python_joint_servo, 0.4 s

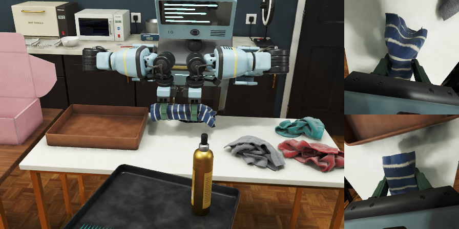R joints 143 31 -90 110 108 -93 -12, 459 -102 907, -1 1 -100, -100 -2 1, 59. L joints 147 16 -94 99 111 -89 -6, 460 15 907, -2 1 -100, 100 2 -2, 55. Torso joints 262. Base. Camera 1674 38 1477, -90 -8 -43, -9 100 1
right.servo_j([2.495, 0.543, -1.566, 1.912, 1.880, -1.632, -0.208])
right.gripper.move(0.059)
left.servo_j([2.560, 0.278, -1.641, 1.736, 1.939, -1.554, -0.106])
left.gripper.move(0.055)
torso.move(0.262)
base.move(0.000, 0.000, 0.000)

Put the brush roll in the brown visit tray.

right.servo_j([2.515, 0.538, -1.543, 1.892, 1.905, -1.659, -0.217])
right.gripper.move(0.057)
left.servo_j([2.579, 0.275, -1.619, 1.714, 1.960, -1.584, -0.113])
left.gripper.move(0.053)
